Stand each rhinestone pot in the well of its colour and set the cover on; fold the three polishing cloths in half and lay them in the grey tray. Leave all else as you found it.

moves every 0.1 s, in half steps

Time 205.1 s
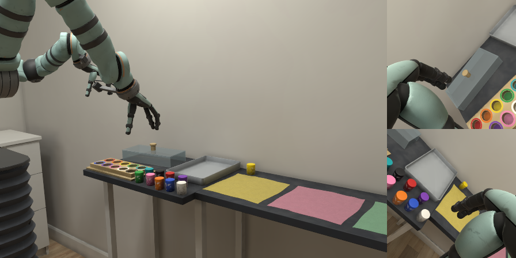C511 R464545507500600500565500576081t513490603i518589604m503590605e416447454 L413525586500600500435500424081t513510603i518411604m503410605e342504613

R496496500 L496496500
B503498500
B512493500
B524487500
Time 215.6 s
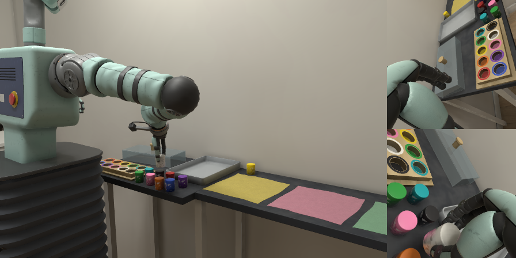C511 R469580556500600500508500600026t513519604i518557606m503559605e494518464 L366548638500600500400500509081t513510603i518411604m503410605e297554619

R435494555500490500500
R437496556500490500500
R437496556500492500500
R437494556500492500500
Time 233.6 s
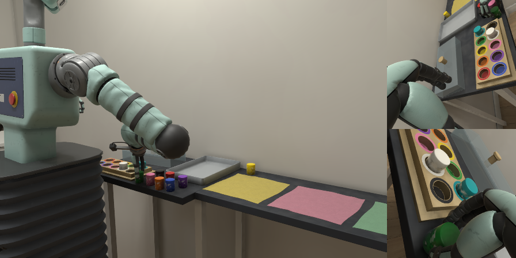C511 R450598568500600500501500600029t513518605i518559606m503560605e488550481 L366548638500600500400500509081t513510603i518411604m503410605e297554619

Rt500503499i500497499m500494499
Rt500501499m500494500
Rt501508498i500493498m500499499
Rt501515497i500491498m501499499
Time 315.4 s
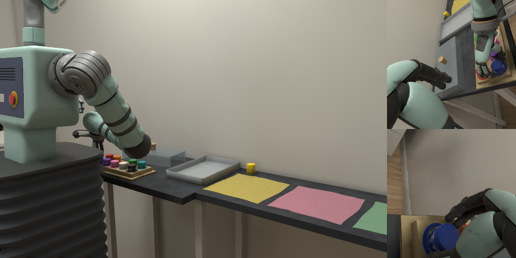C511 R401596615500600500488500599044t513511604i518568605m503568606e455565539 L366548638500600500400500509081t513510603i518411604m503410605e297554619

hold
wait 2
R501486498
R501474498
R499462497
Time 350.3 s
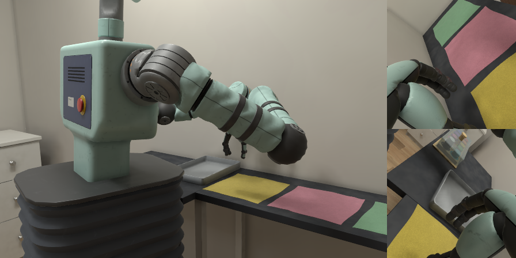C511 R534572534500600500430500571050t512508604i518570606m503571605e552544449 L561572566500600500418500558050t513492604i518429606m504430605e472544580

hold
hold
hold
hold
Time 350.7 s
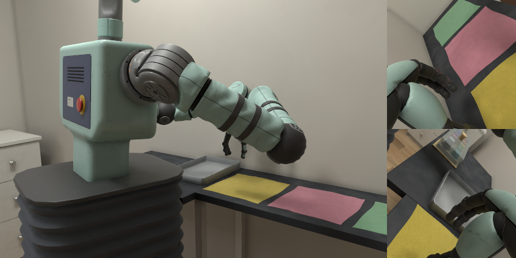C511 R534572534500600500430500571050t512508604i518570606m503571605e552544449 L561572566500600500418500558050t513492604i518429606m504430605e472543580

hold
hold
hold
R498504499 L497504501
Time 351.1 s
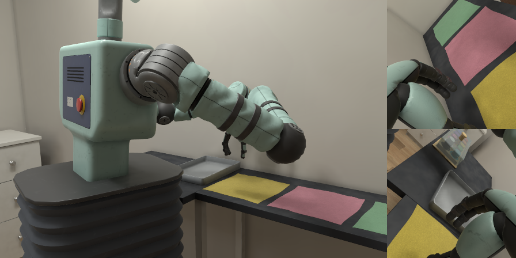C511 R534572534500600500430500571050t512508604i518570606m503571605e552544449 L561572566500600500418500558050t513492604i518429606m504430605e472544580

R498514499 L497514498
R496522500500498500500 L497522498
R496530500 L496530500500502500500
R497540501500498500500 L495538501e497506498
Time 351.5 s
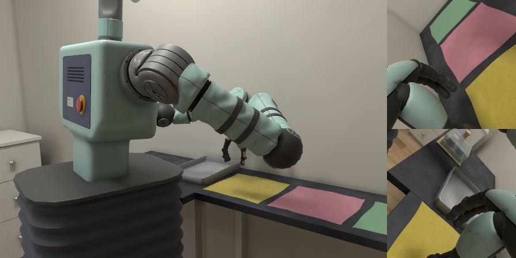C511 R534579534500600500429500570050t512508604i518570606m503571605e550547449 L561579566500600500419500558050t513492604i518429606m504430605e472545579

R496548500500496500500 L495546501e494504503
R495552501 L495552501501502498500
R495554501501498498500 L495554501
R496552500499496497500 L493552500500502500500
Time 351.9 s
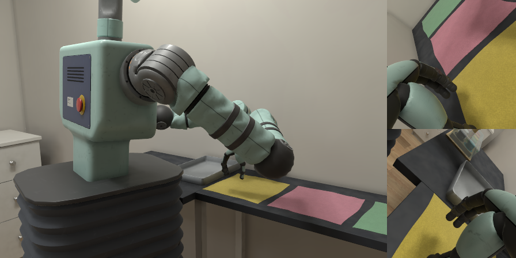C511 R533591535500600500427500569050t512508604i518570606m503571605e546553449 L560591566500600500420500559050t513492604i518429606m504430605e470548578

R496548500 L493548500
R497540501500498500500 L496540500
R497534501 L496532500
R496524500 L496524500501502498500
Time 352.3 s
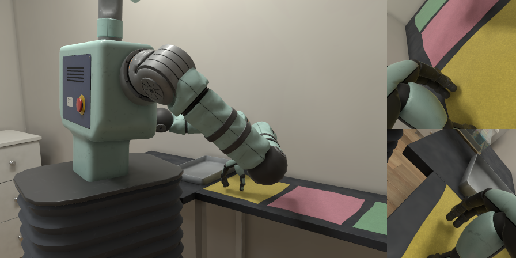C511 R533600535499600500426500567050t512508604i518570606m503571605e542557450 L560600566500600500420500560050t513492604i518429606m504430605e470550576

R496516500 L496516500
R498508499 L498506499
L498500499
hold
hold
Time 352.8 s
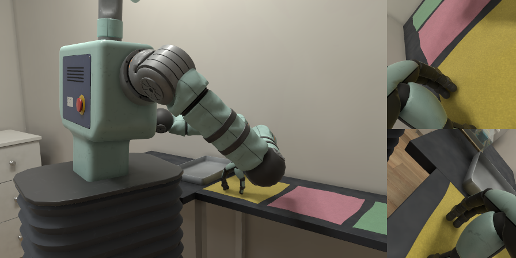C511 R533602535500600500426500567050t512508604i518570606m503571605e541558450 L560602566500600500420500560050t513492604i518429606m504430605e470550575

hold
R498498499 L497498498
R498500499 L497500498
L498502499
hold
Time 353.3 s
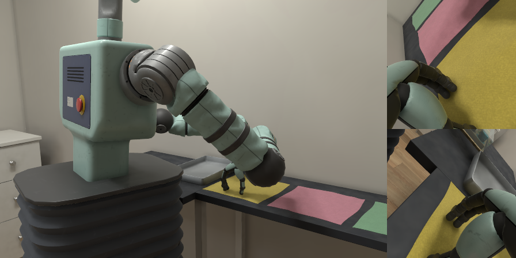C511 R533603535500600500426500568050t512508604i518570606m503571605e541558449 L560603566500600500420500560050t513492604i518429606m504430605e471550574

R497500501 L497500501
L496500500
L496502500
R498498499500498500500
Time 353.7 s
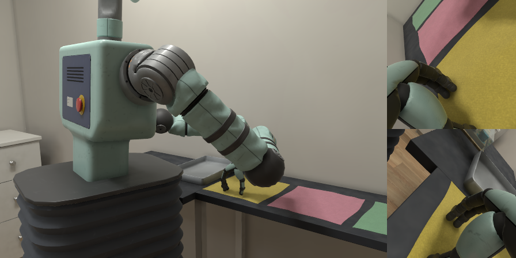C511 R533603535500600500426500568050t512508604i518570606m503571605e541558450 L560604566501600500420501560050t513492604i518429606m503429605e471550574

R498500499
Li500501499
Lt500501500
L497502501
hold
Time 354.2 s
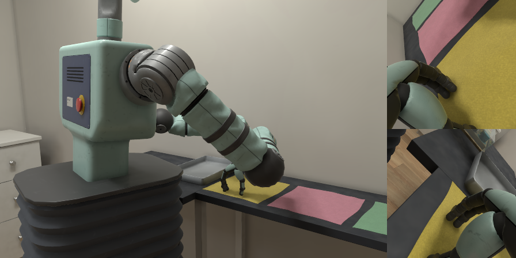C511 R533603535500600500426500567050t512508604i518570606m503571605e541558450 L560604566501600500420500560050t513492604i518430605m504430605e471550574

hold
R497500501
hold
R498500499 L496504500i500499501
R500502500
L496502500499500502500
Lm500499501
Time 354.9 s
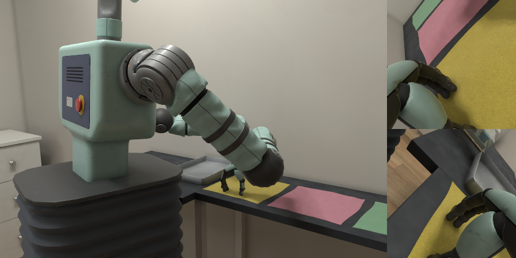C511 R533604535499600500426500567050t513508604i518570606m503570605e541558450 L560604566501600500420501560050t513492604i517430606m503429605e471550574

Ri500501499 L497504501
hold
Ri500501500m501501501
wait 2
Rt500506500i500495500m500495500 Lt500495500i500504499m500505500
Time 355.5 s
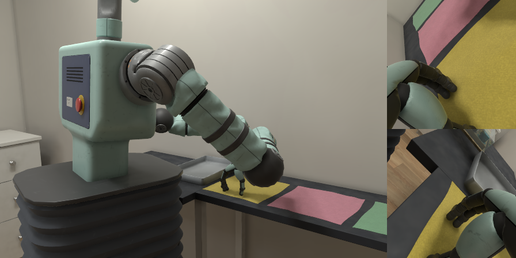C511 R533604535500600500426500567050t513508604i518571605m504570605e541558450 L560604566501600500420501560050t513492604i518430606m503430605e471550574

Li500504500
Ri500495500 Li500505500
Rt500505500i500495500m500495500 Lt500495500i500505500m500501500
Ri500495500m500495500 Lt500495500i500505500
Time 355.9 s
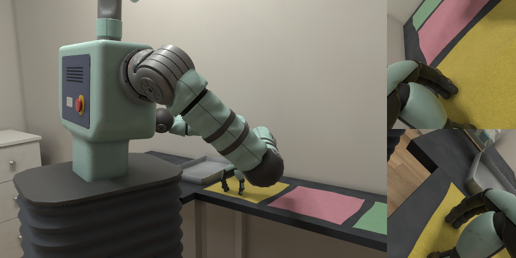C511 R533604535500600500426500567043t513511604i518565605m504568605e541558450 L560604566501600500420501560045t513490604i517435605m503430605e471550574

Rt500505500i500495500m500495500 Li500505500
Ri500495500m500495500 Lt500495500i500505500
Rt500505500i500495500m500495500 Li500506500
Ri500495500m500495500 Lt500495500
